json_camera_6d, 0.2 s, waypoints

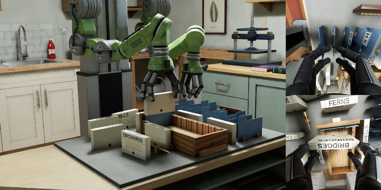R 70 0 1411, 3 98 18, 87 -12 47, 121, tips 18 -68 147, 18 69 146, -18 49 150, -18 -49 150. L 206 -2 1643, -7 99 12, 58 14 -80, 15, tips 18 15 146, 18 -15 146, -18 -15 147, -18 15 147. Base. Camera 446, -3 -98 -19
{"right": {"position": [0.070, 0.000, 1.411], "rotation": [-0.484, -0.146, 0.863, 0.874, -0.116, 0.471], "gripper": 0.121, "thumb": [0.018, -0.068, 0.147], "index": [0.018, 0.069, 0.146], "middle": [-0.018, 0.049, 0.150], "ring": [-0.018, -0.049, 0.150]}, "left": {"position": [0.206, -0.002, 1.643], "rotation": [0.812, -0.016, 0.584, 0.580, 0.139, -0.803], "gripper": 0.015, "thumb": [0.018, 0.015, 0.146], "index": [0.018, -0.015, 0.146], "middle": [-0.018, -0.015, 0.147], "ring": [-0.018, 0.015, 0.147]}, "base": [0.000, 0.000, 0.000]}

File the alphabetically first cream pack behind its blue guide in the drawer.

{"right": {"position": [0.083, 0.004, 1.433], "rotation": [-0.554, -0.142, 0.821, 0.832, -0.134, 0.538], "gripper": 0.106, "thumb": [0.018, -0.056, 0.149], "index": [0.018, 0.050, 0.150], "middle": [-0.018, 0.049, 0.150], "ring": [-0.018, -0.049, 0.150]}, "left": {"position": [0.206, -0.002, 1.642], "rotation": [0.812, -0.016, 0.584, 0.580, 0.139, -0.802], "gripper": 0.015, "thumb": [0.018, 0.015, 0.146], "index": [0.018, -0.015, 0.146], "middle": [-0.018, -0.015, 0.147], "ring": [-0.018, 0.015, 0.147]}, "base": [0.000, 0.000, 0.000]}
